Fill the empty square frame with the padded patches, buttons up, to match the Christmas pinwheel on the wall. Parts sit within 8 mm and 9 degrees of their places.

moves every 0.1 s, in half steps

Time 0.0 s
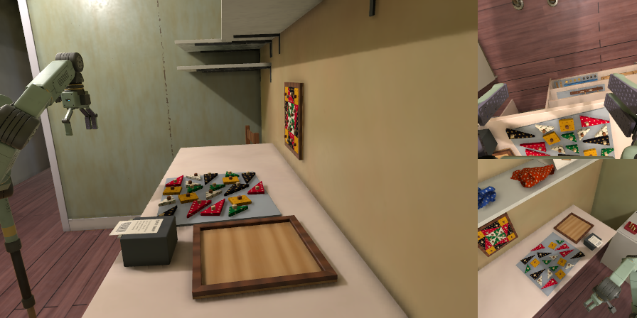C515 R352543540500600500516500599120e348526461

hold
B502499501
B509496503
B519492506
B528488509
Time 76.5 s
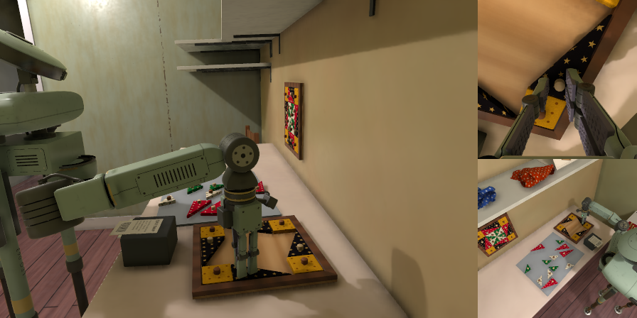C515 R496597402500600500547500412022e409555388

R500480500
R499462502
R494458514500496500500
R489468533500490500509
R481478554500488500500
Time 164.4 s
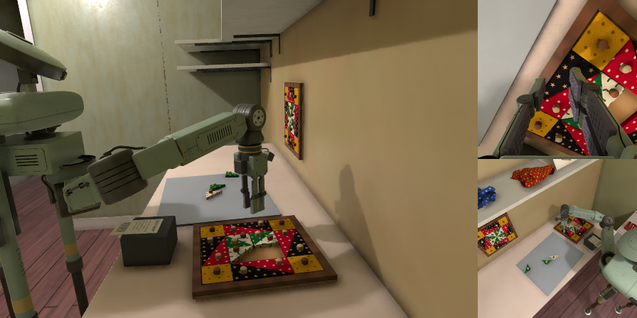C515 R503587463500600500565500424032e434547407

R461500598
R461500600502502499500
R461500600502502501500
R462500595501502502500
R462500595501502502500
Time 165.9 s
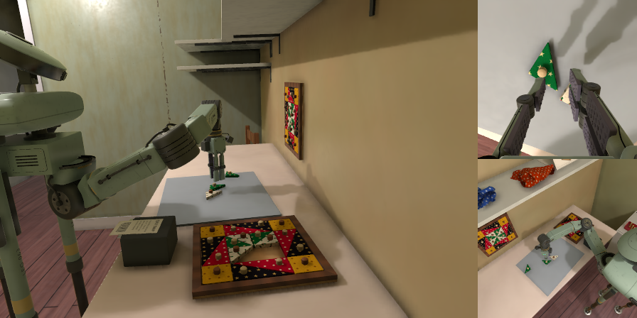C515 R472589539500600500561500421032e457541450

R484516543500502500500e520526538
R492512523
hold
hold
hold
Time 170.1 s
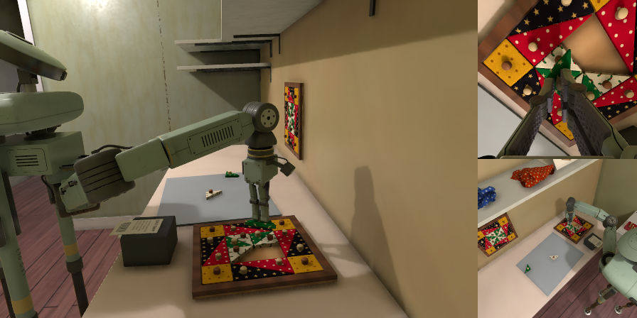C515 R511585436500600501443501418008e429546403

R527516431498532501500
R519518452498530499500
R509512476498520499500
hold
hold
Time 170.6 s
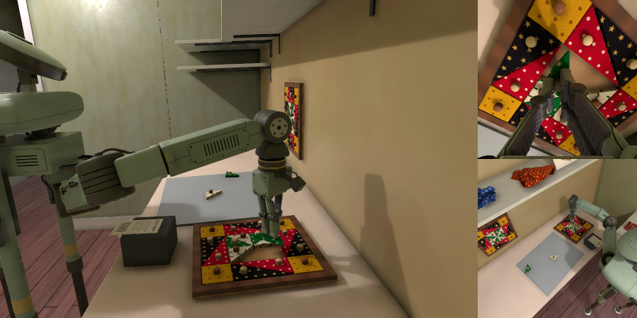C515 R515588425500600500427500432008e430547403

hold
hold
hold
R501514502
R501530502
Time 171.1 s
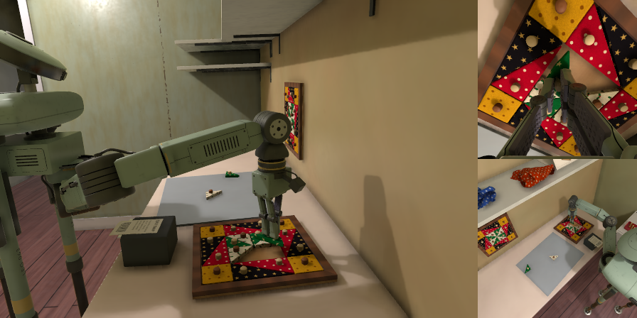C515 R515590425500600500427500431008e430547403

R500534500
R500528500
R500520500
R502516499
R502512501
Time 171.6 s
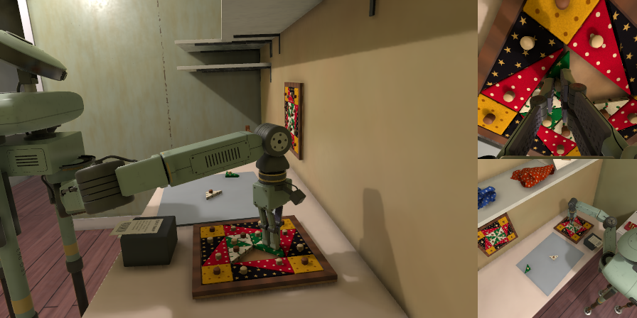C515 R515596425500600500427500431008e430550401

R502506506
R502502506
hold
hold
hold
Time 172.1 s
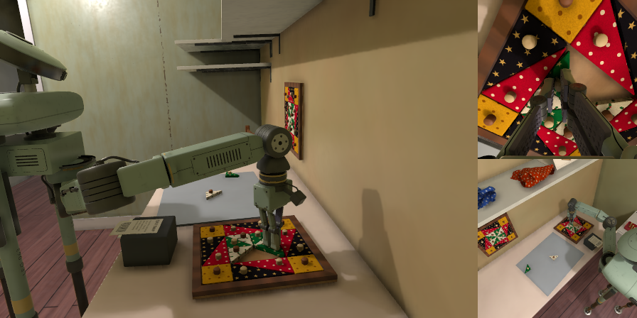C515 R516597426500600500427500431008e430551401

R500500500502500499515
hold
R500500500500500500500
hold
hold
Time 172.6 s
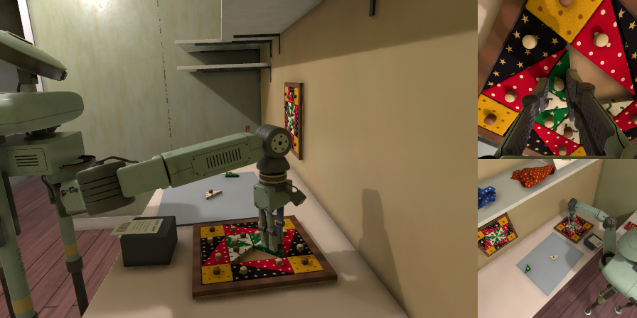C515 R516597426500600500427500431023e430551401

hold
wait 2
R500480500
R499462502
R496458516
R494468535500502500509e505488511
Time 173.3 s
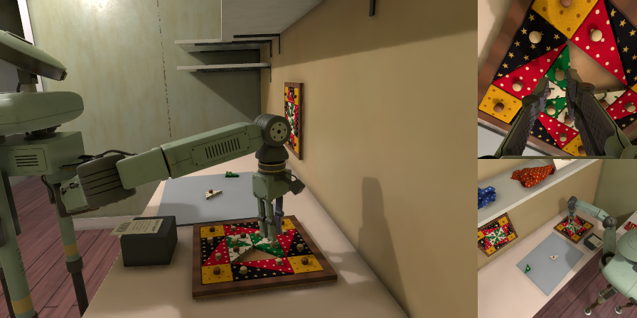C515 R515591427500600500427500432023e430548403

R489478560500504500500e507492510
R485486580500504500500
R481492596500504500500
R479498603500504500500
R478500607500504500500
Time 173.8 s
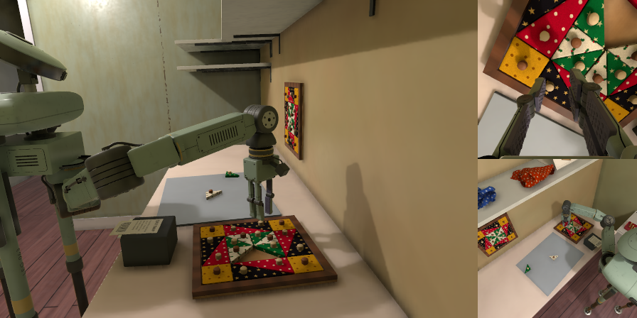C515 R511587449500600500425500434032e433545407

R480500606501504502500
R481500610502504501500
R481500608502504499500
R478500607500504500500
R478500607
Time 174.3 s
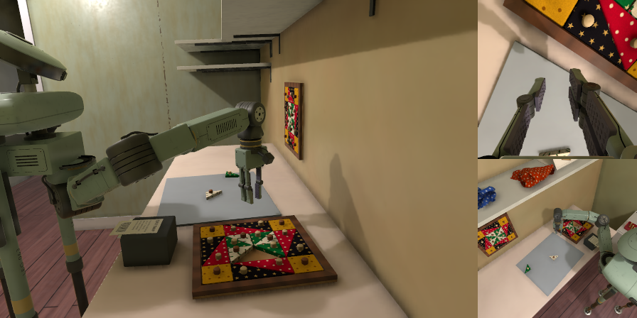C515 R505587481500600499422500437032e440541417

R479500609500504500500e537498552
R478500607502504499500e545518551
R478500607502504499500e545518557
R479500609e539504566
R479500609500504500500
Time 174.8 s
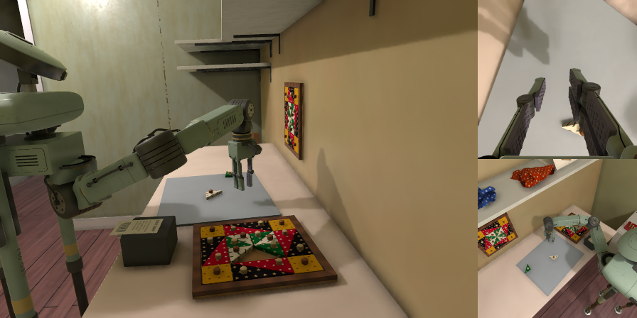C515 R499587510500600500420500440032e451542433

R479500609
R480500606502504499500
R479500609502504499500
R478500607500504500500
R478500607500504500500
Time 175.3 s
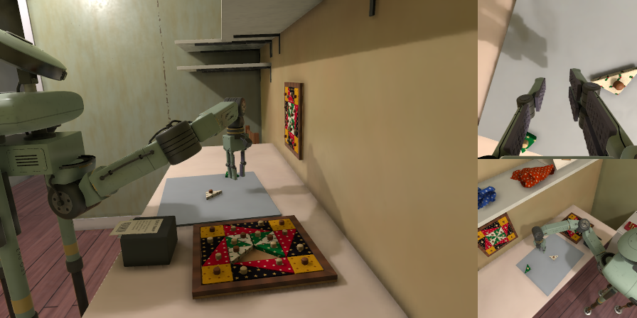C515 R493587539500600499418499443032e457540455

R479500609502504499500
R479500609502504499500
R479502609502504499500
R478502607502504499500
R482506598502504499500
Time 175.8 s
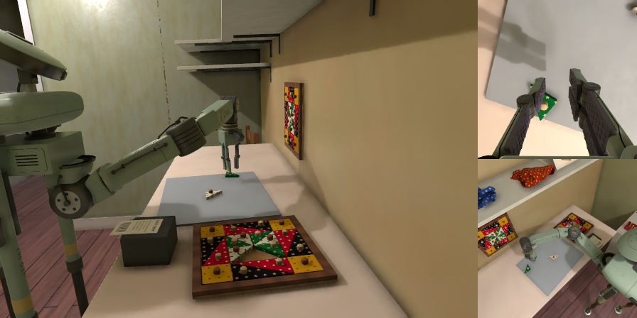C515 R488587565500600500416499446032e458541481

R484510591501504498500
R488516571501504498500
R490516549500504500500
R496510526
hold
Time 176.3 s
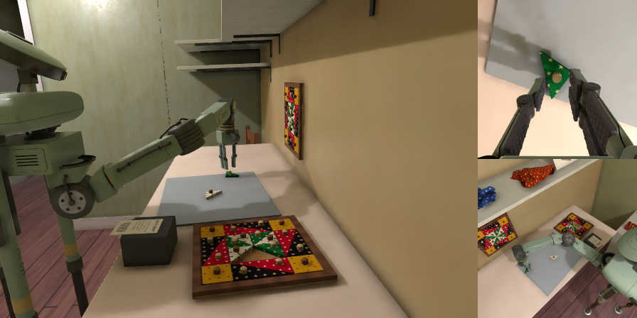C515 R484591582499600499414499449032e455544498

hold
R501500498
hold
hold
R499516498
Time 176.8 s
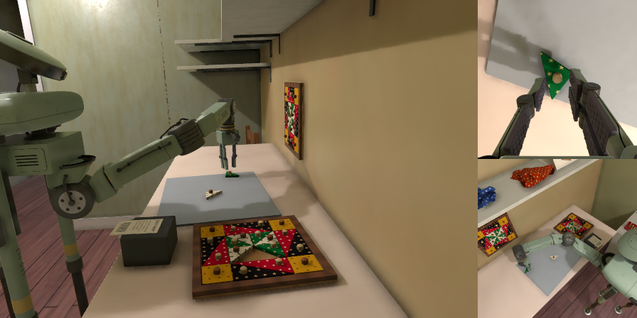C515 R484591582500600500414500449032e455544498

R498530499500500500483
R499532498
R500522500
hold
hold
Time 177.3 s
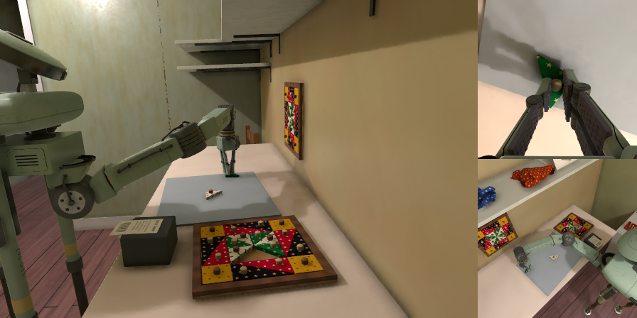C515 R484597581500600500414500449015e457547496

R500500500502500499493
hold
hold
hold
hold
hold
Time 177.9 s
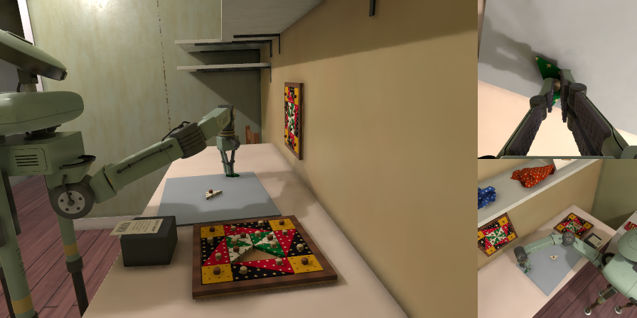C515 R484597581500600501414500449008e457547496

R499474498
R499450496
R499444484500492500500
R503456468498482501500
R507472441498476501500
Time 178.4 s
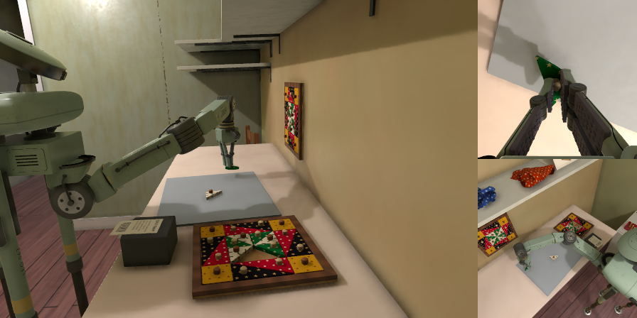C515 R484588579500600500416500445008e456542494

R509480420500472500500e515492420
R511490405500472500500
R510498397500470500500
R509500393500470500500
R510500390498470501500
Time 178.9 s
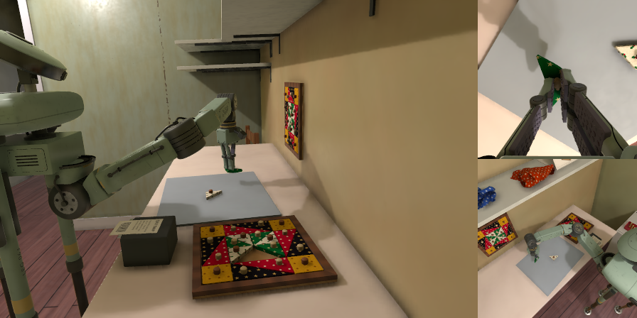C515 R487584553501600501435501424008e459540468

R511502392499470502500
R511502392499470502500
R511500392498472501500
R511500392498472501500
R511500392499470502500e480522414
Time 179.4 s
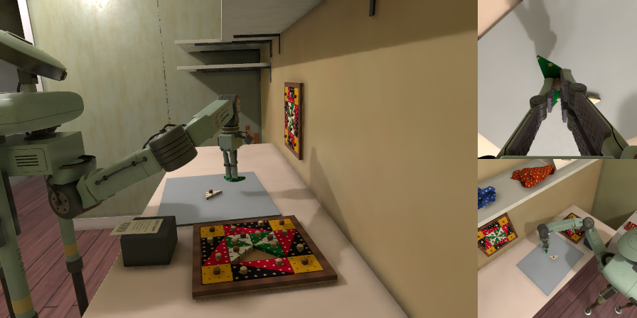C515 R490584527501600500456501410008e455542442

R510500395499470502500e477526419
R510500395498472501500
R510500395500472500500
R511500392498470501500
R512502394498470501500
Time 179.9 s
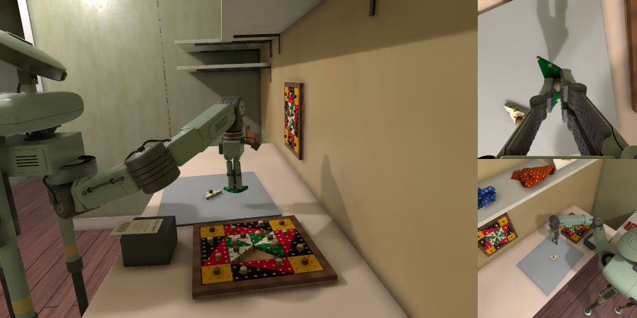C515 R492584498500600501481501402008e447548421

R509502393498470501500e455508436
R509500393500470500500e448498439
R511498392500472500500e450500446
R512500394498472501500e448494453
R510500397498470501500e448490459
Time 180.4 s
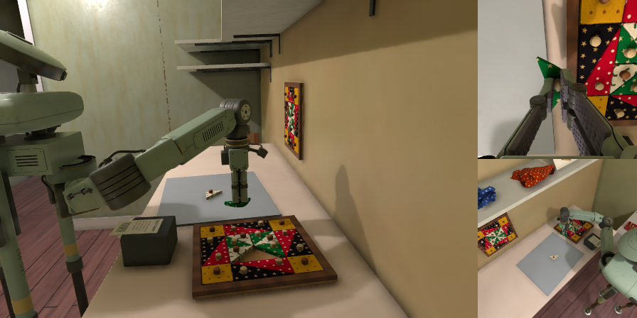C515 R496584467500600501511501401008e434549406

R509500393498470501500e453500462
R510500395500470500500e460510464
R511502392500470500500e455494470
R509502393500470500500e459492475
R510502397498472499500
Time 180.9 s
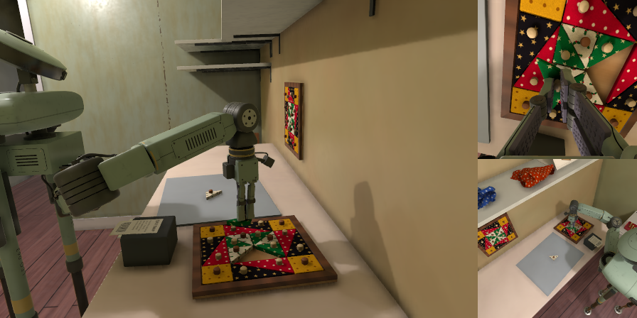C515 R498584438500600501538501408008e422549397

R510506401498470499500
R508510410498470501500
R507514433500470500500e484504490
R506518452500472500500e484492495
R503512474498482499500e487490498
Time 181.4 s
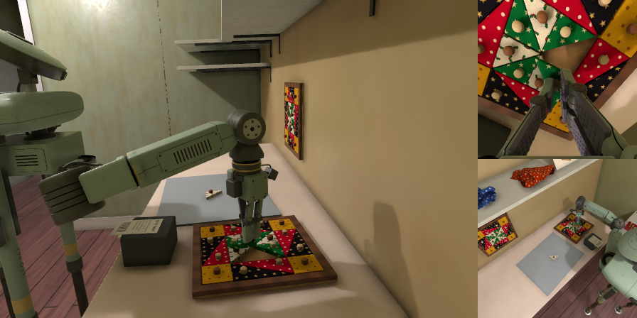C515 R501588417500600501561501421008e417551393

R500504492
R500500500
hold
R500502500
R500516500
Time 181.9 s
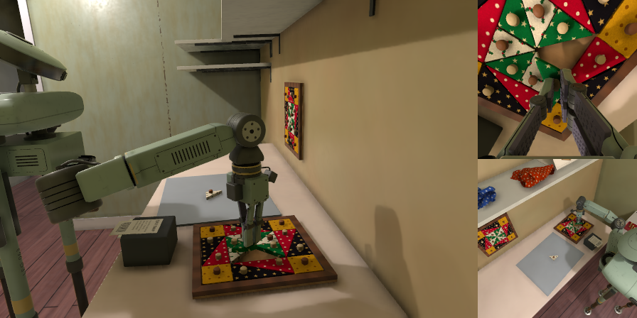C515 R501588416500600500563499423008e416550393

R500528500
R502532499
R500526500
R500522500
R500516500
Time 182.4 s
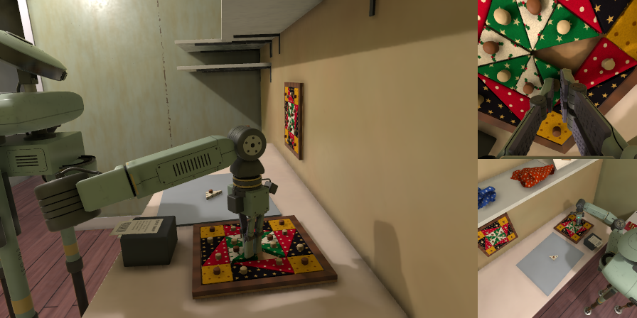C515 R501596416500600500563500423008e416553391

R496510499
R491506499
R493502498
hold
hold
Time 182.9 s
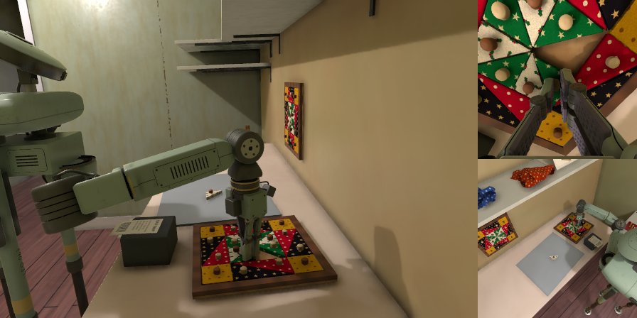C515 R500597416500600500563499423008e415554390

R500500500501500502515
hold
R500500500500500500500
hold
hold
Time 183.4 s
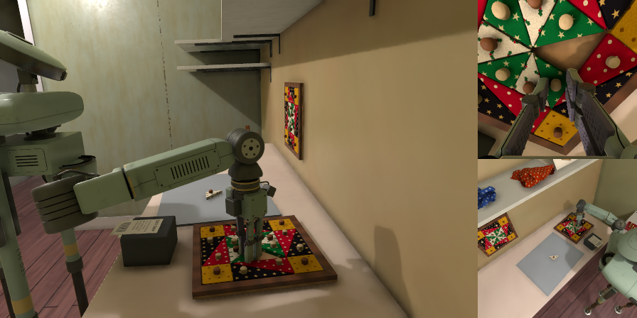C515 R499597416500600500563500423023e415554391

hold
R500480500
R499462502
R496460516
R492468534500500500509
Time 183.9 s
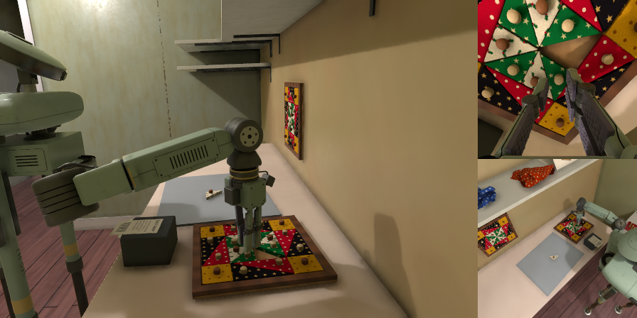C515 R499590418500600500563500423023e415551392

R485478559
R476484580
R473492598
R471498605
R470500607502498501500
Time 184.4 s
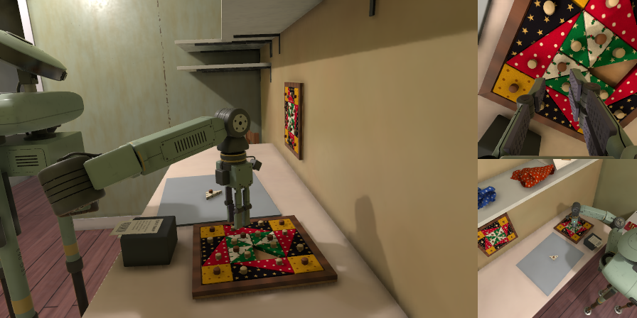C515 R493587439500600499563499423032e417547395

R470500607
R470500607
R471500609
R471500609
R471500609500498500500
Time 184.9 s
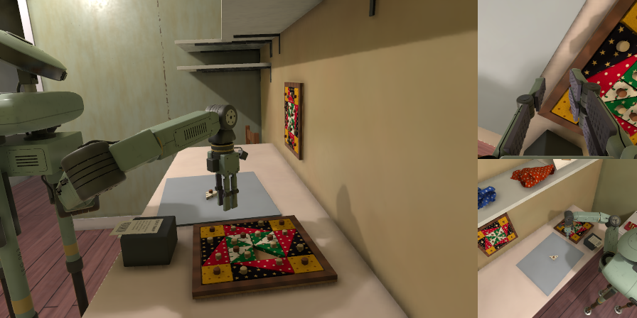C515 R484587470500600500564500423032e425542402

R471500609e553498542
R469500610e562512546
R471502609e558504553
R471500609e552492561
R470500607e560508565
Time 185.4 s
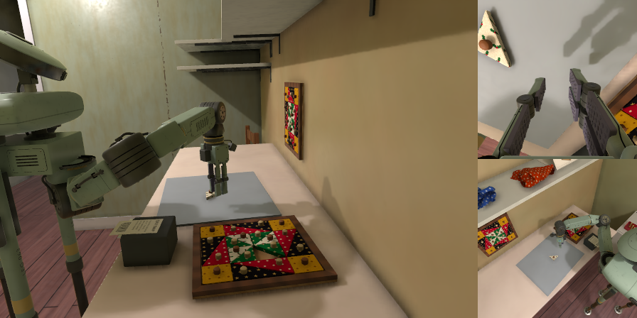C515 R476587500500600499565499424032e439541416

R470502607e559512572
R474508600
R477510589502498499500
R482514570
R487516548
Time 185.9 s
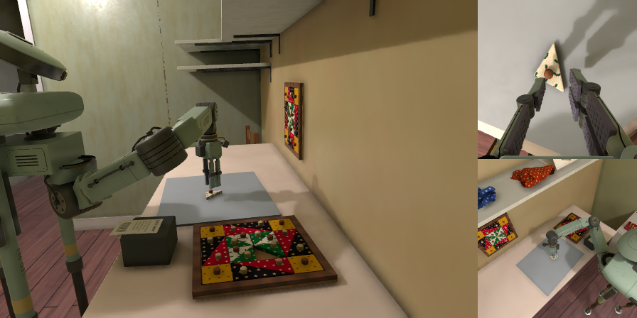C515 R470590523500600499565499424032e451541434

R491510526
hold
R500500500
hold
R502504499
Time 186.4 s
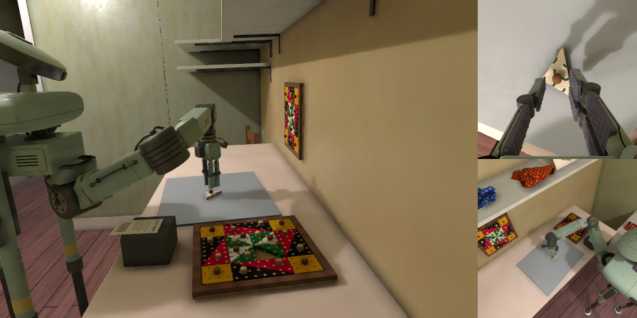C515 R469591525500600500565500424032e452541437

R500516500500498500500
R496528501500496500483
R496528501
R500522500
hold
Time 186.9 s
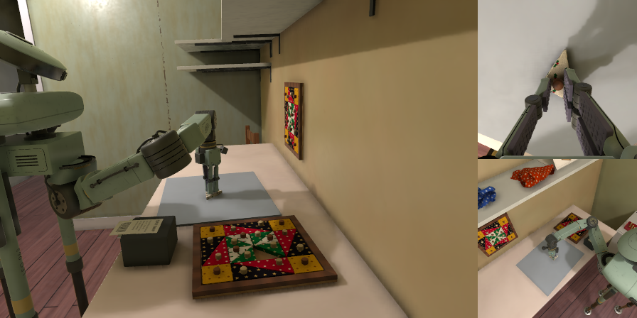C515 R469597525500600500567500425015e453543436

R500504500
hold
R499500498500500500493
hold
R500500500
hold
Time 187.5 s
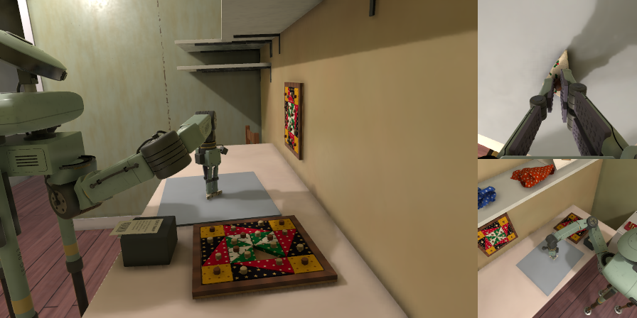C515 R468597525500600500567500425008e453543436

hold
hold
R500474500
R501450498
R505444484500490500500
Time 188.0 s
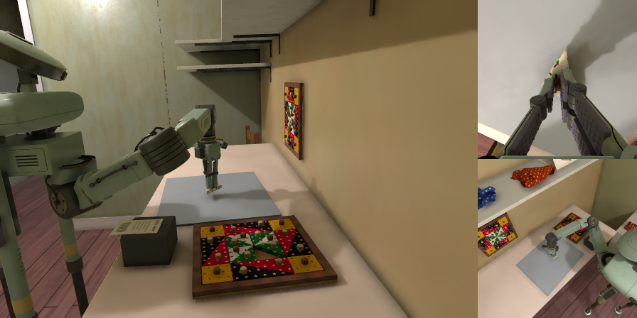C515 R469591525500600500567500425008e452541436

R512458465500478500500
R522470441500468500500
R529482422500464500500
R536492405498460501500
R538498399498462501500
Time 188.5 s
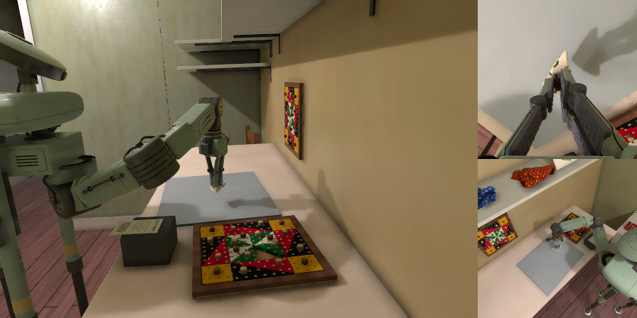C515 R476584505500600500587500450008e448545424

R539500396500462500500e463524434
R541502394500462500500e455512436
R539500394498462501500e456508444
R540500392498460501500e451498450
R541500394498460501500e456500457
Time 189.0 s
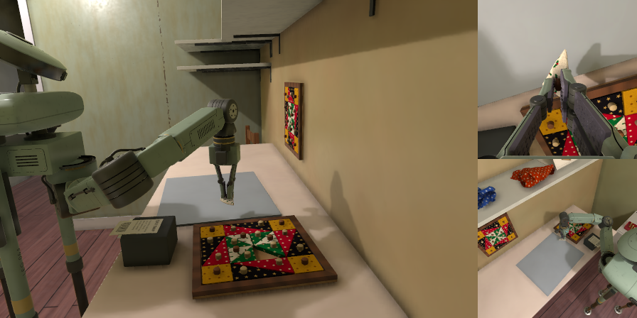C515 R487584476500600501599500484008e436549408

R539500396499462498500e457498463
R539502396499462498500e461498468
R539500394498460499500e469504474
R539500394498460501500e473500479
R541500394500460500500e474494485
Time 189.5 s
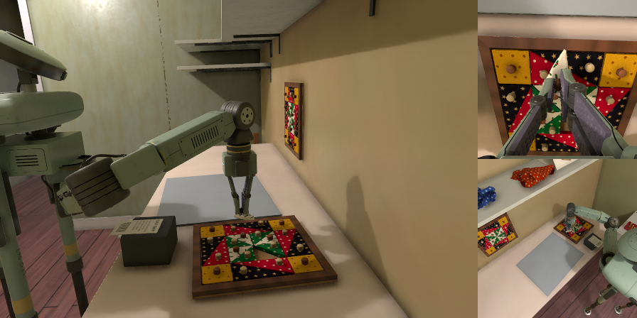C515 R496585451500600500599500516008e427550399

R540500392499460498500e481500487
R537502397499462498500
R536508405498462499500
R534512412498460501500e494494500
R526516434498460501500e496492501
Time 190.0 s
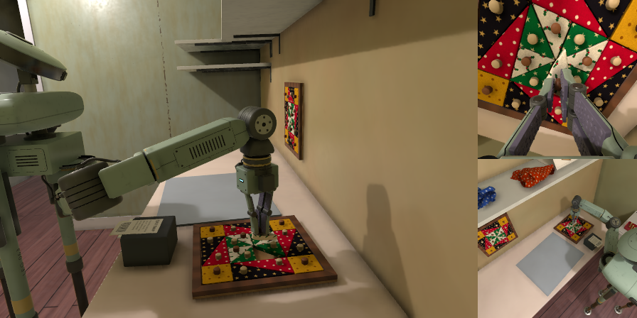C515 R507586422499600501585500552008e424551397

R519516452498464499500e498502499
R512514478499476498500
R504504493
hold
hold
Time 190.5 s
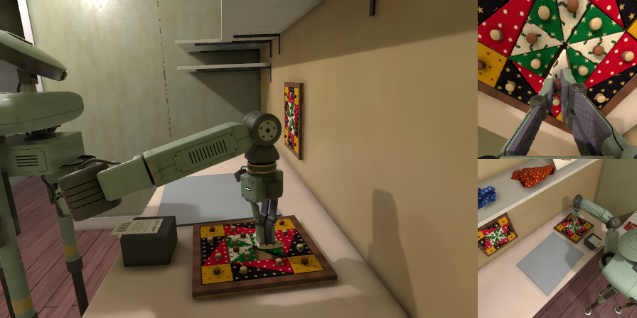C515 R509588418500600500577500564008e424551397

hold
hold
R501514502
R502530501
R502534499
R500528500
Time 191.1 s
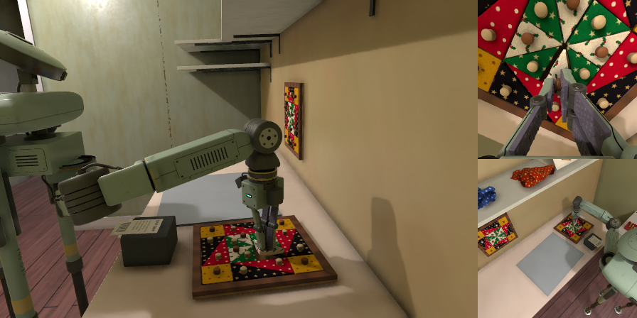C515 R509593418500600500577500564008e424553396

R498520501
R500516500
R500510500
R500506500
hold
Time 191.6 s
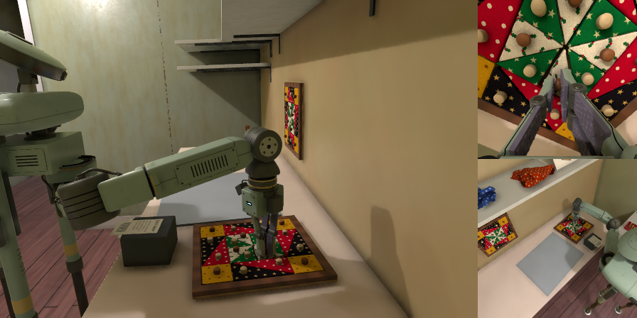C515 R509597418500600500577500564008e424555395

hold
hold
R500500500500500500515
hold
hold
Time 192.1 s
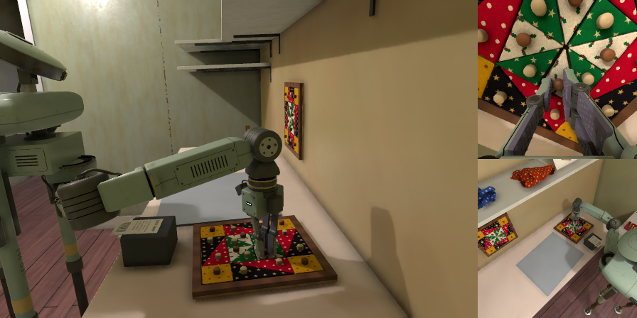C515 R509597418500600500577500564018e424555395

hold
hold
hold
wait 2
R500480500
R498458501
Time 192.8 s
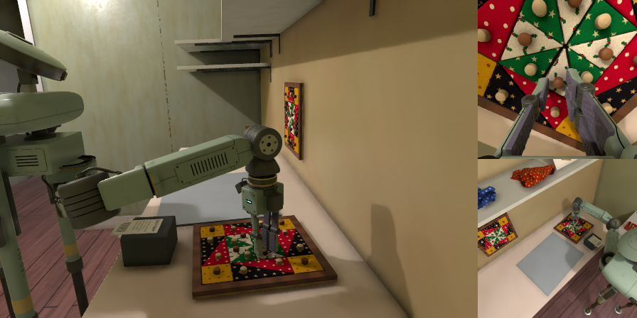C515 R509594418500600500577500564023e424555395

R494432508
R486416517500500500540
R474408533500500500540
R463412545500500500540
R456426553500500500540
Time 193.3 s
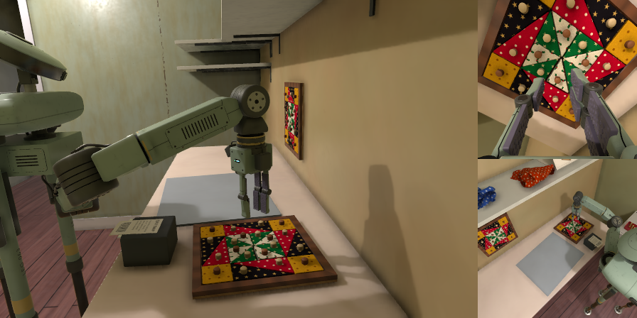C515 R503572426501600500577499564040e422544399

R457446551501500502540
R473470533501500502536
hold
hold
hold
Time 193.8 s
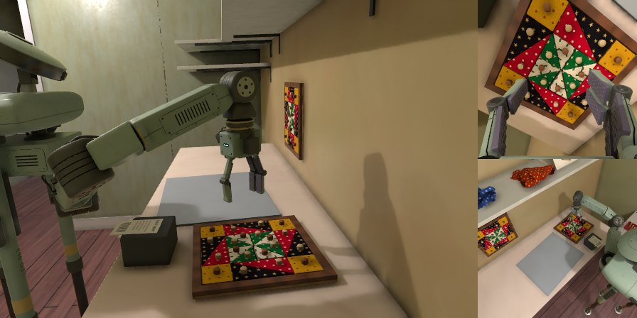C515 R498567431500600500577500564080e420540400

hold
hold
hold
R500500500
hold
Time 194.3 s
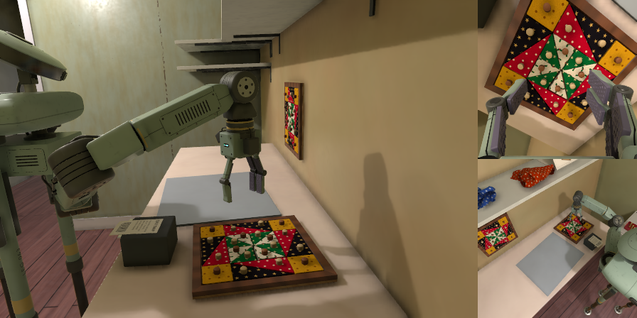C515 R498567431500600500577500564080e420540400

hold
hold
hold
hold
hold
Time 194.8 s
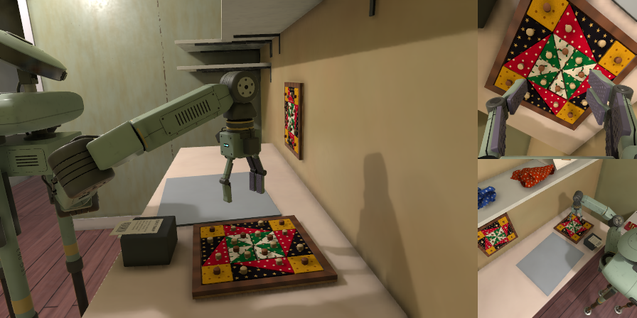C515 R498567431500600500577500564080e420540400

done
